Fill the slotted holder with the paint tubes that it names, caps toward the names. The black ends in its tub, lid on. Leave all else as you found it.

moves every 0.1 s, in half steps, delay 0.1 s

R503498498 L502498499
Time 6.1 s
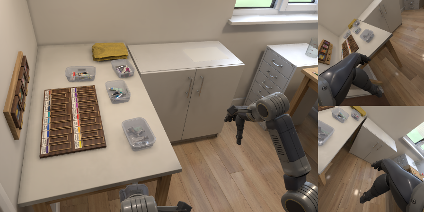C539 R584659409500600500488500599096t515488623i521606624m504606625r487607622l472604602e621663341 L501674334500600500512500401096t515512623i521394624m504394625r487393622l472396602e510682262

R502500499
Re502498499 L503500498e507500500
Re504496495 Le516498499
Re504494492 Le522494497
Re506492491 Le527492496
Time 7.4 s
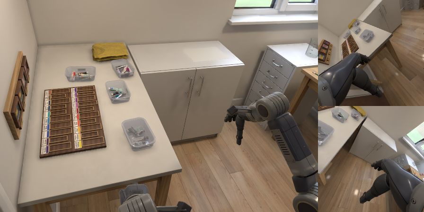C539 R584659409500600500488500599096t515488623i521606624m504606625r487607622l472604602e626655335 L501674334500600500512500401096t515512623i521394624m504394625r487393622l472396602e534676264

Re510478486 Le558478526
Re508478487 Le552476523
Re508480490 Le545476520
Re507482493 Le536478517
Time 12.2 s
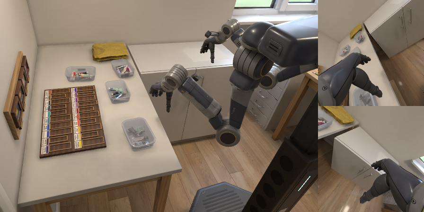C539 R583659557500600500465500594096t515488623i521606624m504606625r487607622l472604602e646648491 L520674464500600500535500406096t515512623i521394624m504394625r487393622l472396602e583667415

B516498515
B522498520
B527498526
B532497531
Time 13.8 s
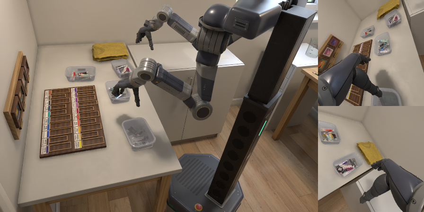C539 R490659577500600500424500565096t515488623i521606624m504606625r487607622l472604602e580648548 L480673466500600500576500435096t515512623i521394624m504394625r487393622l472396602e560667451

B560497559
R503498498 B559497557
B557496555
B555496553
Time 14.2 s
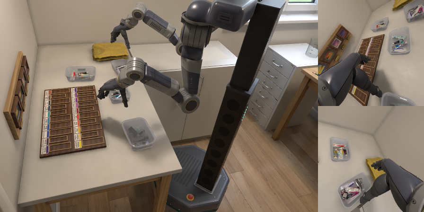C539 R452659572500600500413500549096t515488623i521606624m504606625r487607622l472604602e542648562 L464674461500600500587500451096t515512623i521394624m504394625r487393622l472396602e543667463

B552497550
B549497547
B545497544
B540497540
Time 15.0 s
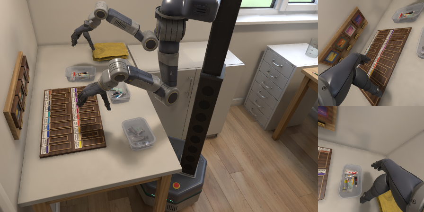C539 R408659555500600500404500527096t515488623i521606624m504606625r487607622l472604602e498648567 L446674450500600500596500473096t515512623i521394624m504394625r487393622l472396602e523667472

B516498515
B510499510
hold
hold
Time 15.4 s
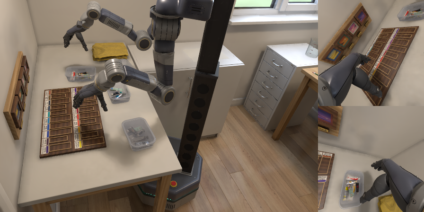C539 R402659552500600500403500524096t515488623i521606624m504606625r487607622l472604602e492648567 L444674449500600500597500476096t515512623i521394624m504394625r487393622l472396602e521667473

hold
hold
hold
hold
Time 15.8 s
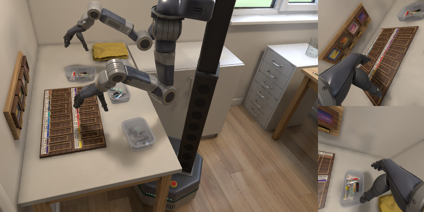C539 R403659552500600500403500524096t515488623i521606624m504606625r487607622l472604602e492648567 L445674448500600500597500476096t515512623i521394624m504394625r487393622l472396602e521667473

hold
hold
hold
hold
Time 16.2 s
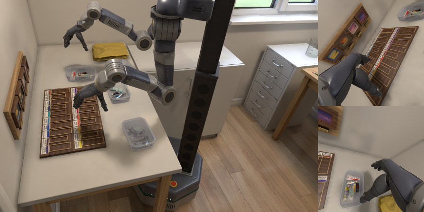C539 R403659553500600500403500524096t515488623i521606624m504606625r487607622l472604602e492648567 L445674449500600500597500476096t515512623i521394624m504394625r487393622l472396602e521667473

hold
Li499500500m500505500r500501500
Li497500500m500529496r500518501l500505503
Li496500500m501553477r501548490l503533506
Li495500500m502552460r502562461l507560489
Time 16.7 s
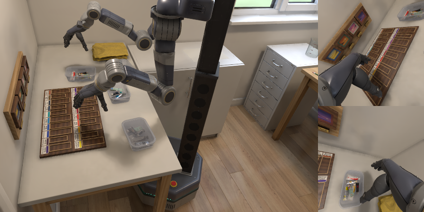C539 R403659552500600500403500524096t515488623i521606624m504606625r487607622l472604602e492648567 L445674449500600500597500476096t515512623i520394624m504404625r487398622l472397603e521667473

Lm502531456r502544450l507557460
Lm501511472r501517458l502529455
Lr501503484
Lm500500496r501500497l500499489
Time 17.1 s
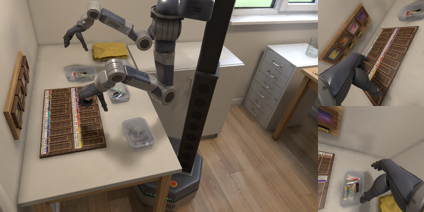C539 R403659552500600500403500524096t515488623i521606624m504606625r487607622l472604602e492648567 L445674449500600500597500476072t515512623i515395624m506456577r490460571l478462567e521667473

Lr500500496l501500496
Lm500500499l501500497
hold
Lr500500499
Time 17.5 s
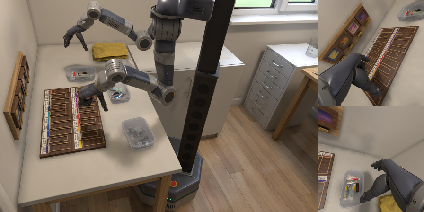C539 R403659552500600500403500524096t515488623i521606624m504606625r487607622l472604602e492648567 L445674449500600500597500476072t515512623i515395624m506456574r490460566l479461560e521667473

hold
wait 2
R508498509 L503498512500504500500t500498500i500504501
R518498519 L504498527500512500500t500490502i500516502
R536498543 L509498559500526500500t500487501i500517501
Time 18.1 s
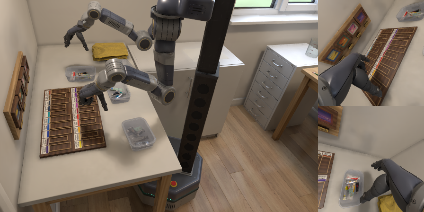C539 R404659553500600500403500524096t515488623i521606624m504606625r487607622l472604602e493648568 L445674450500600500597500474069t515511623i515397624m506456574r490460566l479461559e521667473

R555500564 L511498591500538500500t500485500i500513500
R569500581 L514498614500548500500t500489500i500511500
R578500590 L515500622500554500500t500488500i500513500
R580498590 L515500625500554500500t500486500i500513500e509498513
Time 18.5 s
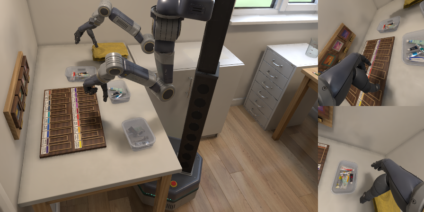C539 R418659570500600500403500524096t515488623i521606624m504606625r487607622l472604602e503657575 L447674474500600500581499441040t515492624i515419625m506456574r490460566l479461559e521667482

R580498590 L514500624500554500500t500488500i500512500
R579500589 L515498632501560502500t500490500i500505500
R579500589 L514498628501556502500t500491500i500505500
R579500589 L514500624502554499500t500498499i500505499
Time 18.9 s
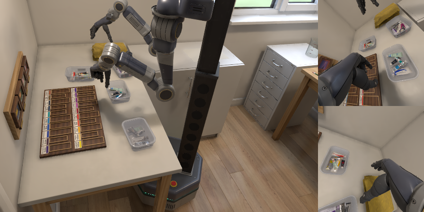C539 R433659588500600500403500524096t515488623i521606624m504606625r487607622l472604602e512662579 L449674498500600499555499416022t515480624i515429625m506457574r490460566l479461559e522667480

R580500590 L514500624502554499500t501486496i502520495m500500498r500500498l500500498
R578500590 L514500624503554501500t500499500i500502500m500500501r500499500l501500500
R578504590 L512500625503554501500t501486497i502511497m500500499r500500499l500500499
R578516590 L512500625502554499500t500504502i499491502m500500501r500500501l500500501
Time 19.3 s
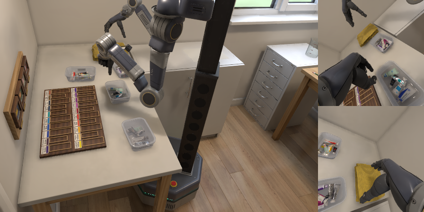C539 R450659607500600500403500524096t515488623i521606624m504606625r487607622l472604602e521665583 L452674525500600499516499401009t515472623i516439624m506457574r490460565l479461559e508666464

R578526587 L512500625502554499500
R574534581 L512498625503554501500t499507502
R564536570 L512498625503554501500
R542526549500500500500 L512504625503554501500
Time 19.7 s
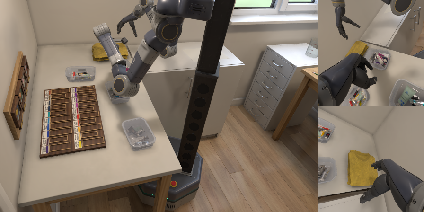C539 R468666628500600500403500524096t515488623i521606624m504606625r487607622l472604602e531667583 L455674556500600498469499405014t515474624i516433625m506457574r490460566l478461559e473653469

R524514525 L511510623503552501500
R510506508 L510520614503550501500e444440606
L508528601503544501500e466446603
L504524567503528501500e486464575
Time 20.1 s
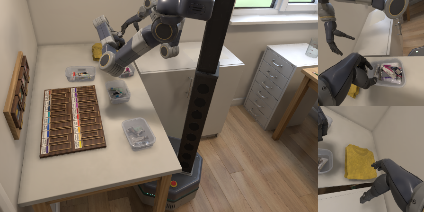C539 R471668631500600500403500524096t515488623i521606624m504606625r487607622l472604602e532667583 L458678579500600498439499421015t515474624i516433625m506457574r490460566l478461559e461643486

L502514535503514501500
L498506511503506501500
hold
hold
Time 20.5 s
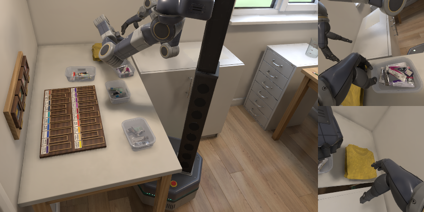C539 R471668631500600500403500524096t515488623i521606624m504606625r487607622l472604602e532667583 L458681586500600499430499428015t515474624i516433625m506457574r490460566l478461559e460638497

hold
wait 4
R502498496 L502498496
hold
hold
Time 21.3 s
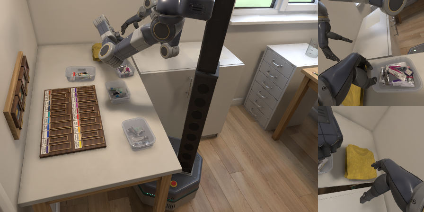C539 R471668631500600500403500524096t515488623i521606624m504606625r487607622l472604602e533667582 L458681586500600500431500428015t515474624i516433625m506457574r490460566l478461559e460638497

hold
L502498496503506501500t500496500i500501500
L506498494506514501500t500492499i500505499m500500499r500500498l501500499
L512500489512530504500t500497500i500501500m500499500r500499500l501500500
L520500487521546505500t500502500m500500501r500500501
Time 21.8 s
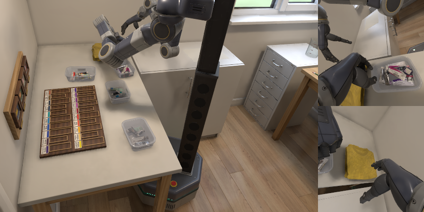C539 R471668631500600500403500524096t515488623i521606624m504606625r487607622l472604602e533667582 L458681585499600503425501434008t515469624i516435625m506457573r490460565l479461559e460638497

L522500483526558506500i499498501m500500501r500500501l500500501
L522500483528566503500
L520504484529568500500
R502498499 L520510484528566495500
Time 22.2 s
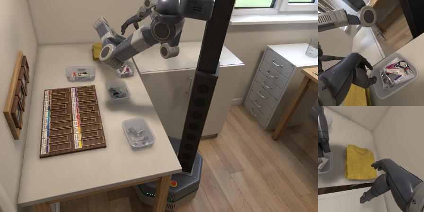C539 R471668631500600500403500524096t515488623i521606624m504606625r487607622l472604602e533667582 L463681583502597523404508474013t515473624i515433626m506457574r490460566l479461560e461639497

L519524485526562492500
L515532487523556492500
L510526491517538493500
L507514496509520496500
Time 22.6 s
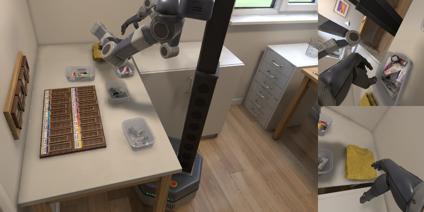C539 R471668631500600500403500524096t515488623i521606624m504606625r487607622l472604602e532667583 L467686581520591536403514519013t515473624i515433626m506457574r490460566l479461560e462638503

L505506497
L502500496500502500500
hold
hold
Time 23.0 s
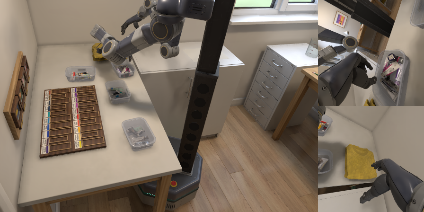C539 R471668631500600500403500524096t515488623i521606624m504606625r487607622l472604602e532667583 L468687580523590537404515525013t515473624i515433626m506457574r490460566l479461560e462638504

hold
L499504498500506500500
L499510498499512503500
L501522497499512503500
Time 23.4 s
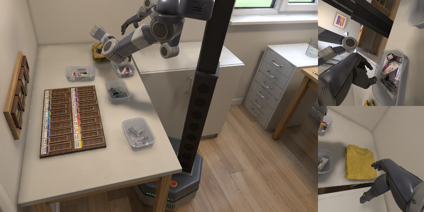C539 R471668631500600500403500524096t515488623i521606624m504606625r487607622l472604602e532667583 L467688581524590536405515528013t515473624i515433626m506457574r490460566l479461560e462637505

L501534497500508500500
L501540497
L501538497
L502526496
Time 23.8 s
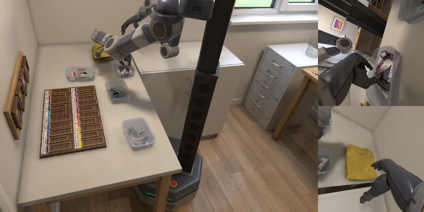C539 R471668631500600500403500524096t515488623i521606624m504606625r487607622l472604602e532667583 L467697580526590534407515532013t515473624i515433626m506457574r490460566l479461560e464636511

L503512498
L501504497
hold
hold
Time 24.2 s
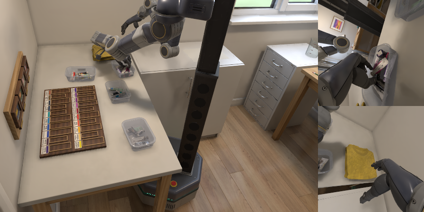C539 R471668631500600500403500524096t515488623i521606624m504606625r487607622l472604602e532667583 L467699580526590535406514532012t515472624i515433626m506457574r490460566l479461560e465636511

Lt500496501i500501500
hold
L503500498t500495500
Lt500493500
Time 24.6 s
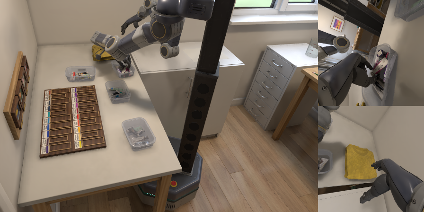C539 R471668631500600500403500524096t515488623i521606624m504606625r487607622l472604602e532667583 L467699580526590535406514532008t515468625i515433626m506457574r490460566l479461560e465636511

hold
Lt500499499i500502499
Lt501496498i501508498m500500499r500500499l500500499
Lt501494497i501510498m500500497r500500497l500500498
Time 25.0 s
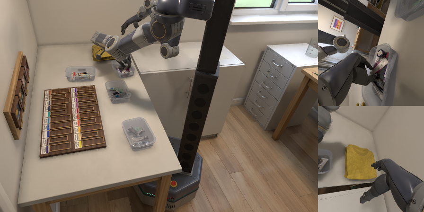C539 R471668631500600500403500524096t515488623i521606624m504606625r487607622l472604602e532667583 L467699580526590534406514532005t515466624i515434625m506457574r490460566l479461559e465636511

Ll500500497
Lm500500497r500500497
Lt500494499i501508498m500500497r500500497l501499498
Lt501493498i502509497m500500497l501499498
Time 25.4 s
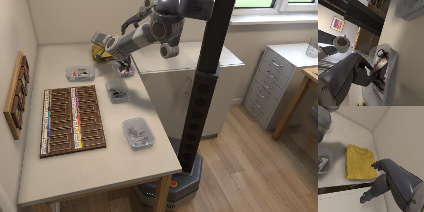C539 R471668631500600500403500524096t515488623i521606624m504606625r487607622l472604602e532667583 L467699580526590535406515532001t515463623i515437625m506457570r490460562l479460556e465636511

Lt501492498i502510497m500500497r500499498l500499498
Lt501491497i502511497r500499498l500500498
Lt501490497i501511497m500499498r500499498l500499498
Lt502489496i502512496m500499498r500499498
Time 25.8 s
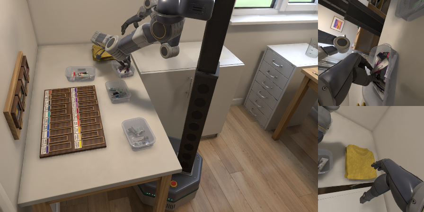C539 R471668631500600500403500524096t515488623i521606624m504606625r487607622l472604602e532667583 L467698580526590535407515532000t515462623i515438625m506456567r490459560l479459554e465636511

Lt502488496i502514496m500499498r500499498l500499498
L502500503t502487495i503515495m500500497r500499498
L502496511
L505494514i503515494m500500498r499499498l500500499
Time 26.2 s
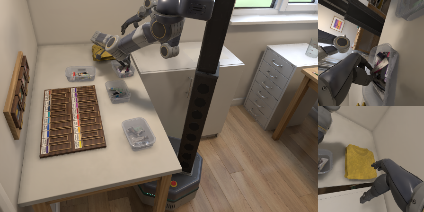C539 R471668631500600500403500524096t515488623i521606624m504606625r487607622l472604602e532667583 L467698582526590534406514532000t515461623i516439625m507456564r490458557l478458552e465635513

L505490514t501491497i501511496
L503484508t501496499i500506498m500499499
L503474501i500505499e487492492
L501452494
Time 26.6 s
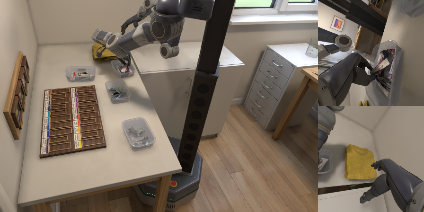C539 R471668631500600500403500524096t515488623i521606624m504606625r487607622l472604602e532667583 L468695584526590534406514532001t515462624i516439625m507455563r490457556l478458551e464633514

L499430491500496500500m500500501
L490436475500484500500
L478460450499470503500
L462482422499452503500
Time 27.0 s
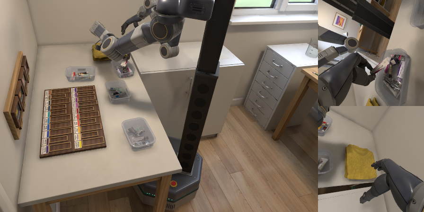C539 R471668631500600500403500524096t515488623i521606624m504606625r487607622l472604602e532667583 L466684580522591536404514524001t516462624i516439625m507455563r490457556l478458551e461635506

L453492402499436503500
L449496392499430503500t501494498i501507498e547562359
L449498392498428504500t501492498i501508498
L447498393496428505500t501490497i501510497
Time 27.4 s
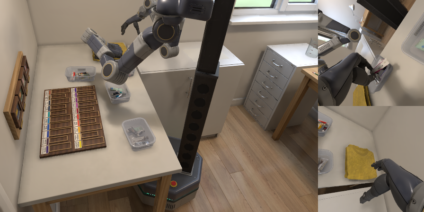C539 R471668631500600500403500524096t515488623i521606624m504606625r487607622l472604602e532667583 L453682556497591541405511470000t516462623i516439625m507455563r490457556l478458551e470651471

L447498396495428503500t501489496i502512496
L445498397497428502500t501488495i502513495m500500499
L442500397496428501500t501486495i502515495
L441500395494428502500
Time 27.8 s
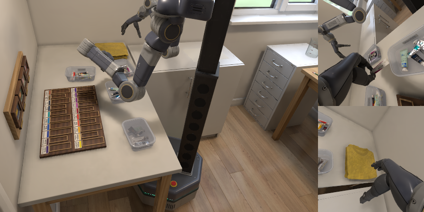C539 R471668631500600500403500524096t515488623i521606624m504606625r487607622l472604602e532667583 L439682533476592531435508424000t516462623i516440625m507455563r490457556l478458551e491661460

L442502397494428502500
L442512397493428500500
L443524398494428499500e549514512
L445534404494432499500
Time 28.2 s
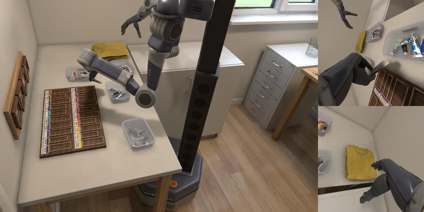C539 R471668631500600500403500524096t515488623i521606624m504606625r487607622l472604602e532667583 L426685510464593510485505401000t515461623i515439625m507455562r490457556l478458551e505665462

L449538414494440499500
L464532440496458501500
L482520466498476501500
L494508487498490501500t501488496i502513495
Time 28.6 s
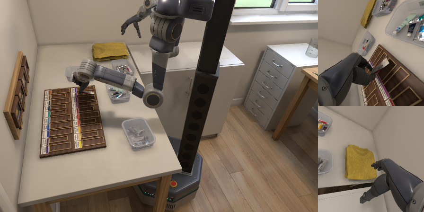C539 R471668631500600500403500524096t515488623i521606624m504606625r487607622l472604602e532667583 L418691496464593496517503401000t515461623i515439625m507455562r490457556l478458551e509666464

Lt501493498i501508497
Lt501496499i501505498
Lm500500501
hold
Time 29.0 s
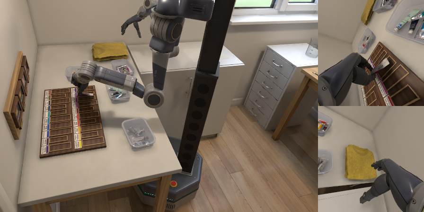C539 R471668631500600500403500524096t515488623i521606624m504606625r487607622l472604602e532667583 L417692495464593495519502402001t516462624i516439625m507455563r490457556l478458551e510666465

L502498499
hold
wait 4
L502498503
hold
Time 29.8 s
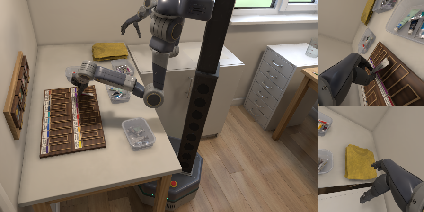C539 R471668631500600500403500524096t515488623i521606624m504606625r487607622l472604602e532667583 L417692495464593495519502402001t516462624i516439625m507455563r490457556l478458551e510666465

hold
hold
L503504498506496501500
L506510498508492502500
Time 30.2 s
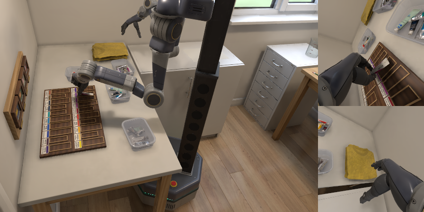C539 R471668631500600500403500524096t515488623i521606624m504606625r487607622l472604602e532667583 L417692496464593495519502402001t516462624i516439625m507455563r490457556l478458551e510666465

L506520498509490503500
L505526497508492504500
L504522499504494502500
L502514499
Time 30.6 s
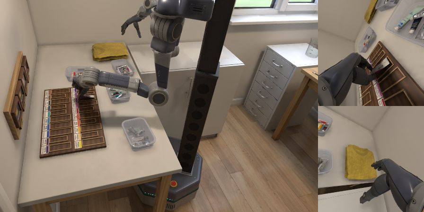C539 R471668631500600500403500524096t515488623i521606624m504606625r487607622l472604602e532667583 L418697495462592499526509404001t516462624i516439625m507455563r490457556l478458551e515667471

L502506499500500500500
Li500504499
Lt500499500i500501500
Lt500501500i500499500
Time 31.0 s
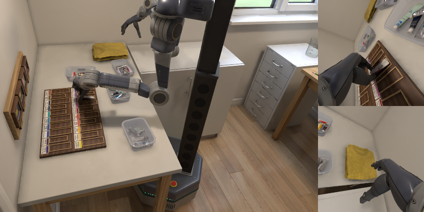C539 R471668631500600500403500524096t515488623i521606624m504606625r487607622l472604602e532667583 L418698495462593499526509404001t516462624i515439625m507455563r490457556l478458551e515667471

Lt500502500i500498500
Lt500504500i500497500
Lt500505500i500496500
Lt500508500i500495500m500501505r500501502l501502502
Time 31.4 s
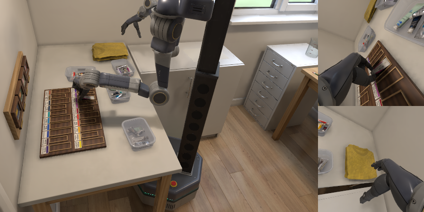C539 R471668631500600500403500524096t515488623i521606624m504606625r487607622l472604602e532667583 L418698495462593499526509404005t516466624i516436625m507455563r490457556l478458551e515667471

Li500498500m500500506r500502506l501503503
Lm500500506r500501504l501502505
Lm500501505
Lr500500502l500500503
